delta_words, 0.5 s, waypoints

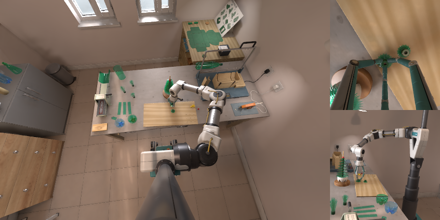R 82 1118 514, 0 100 0, -81 0 -58, 17, tips 0 -14 198, 12 7 199, -15 8 199. Base. Camera 1155, 0 93 37, 100 0 0

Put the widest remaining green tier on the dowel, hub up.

R left 9 up 202 away 39 close 14t500506498i490497497m512494496 B500500500
